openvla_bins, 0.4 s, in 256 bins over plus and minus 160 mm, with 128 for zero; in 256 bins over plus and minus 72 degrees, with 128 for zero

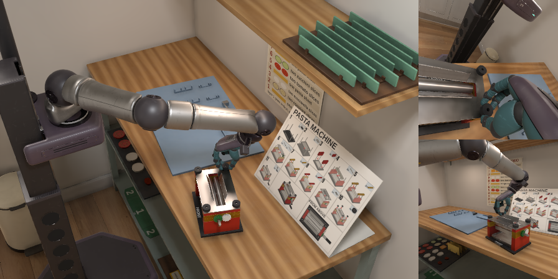R 56 90 1675, 1 76 65, -93 -23 27, 14, tips 12 33 123, 25 60 124, 3 62 125, -10 43 56, -22 42 51. Base. Camera 1290, -1 -76 -65

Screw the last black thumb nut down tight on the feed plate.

128 128 128 129 148 146 1 129 128 127 127 127 127 128 130 129 128 128 128 128 128 128 128 128 128
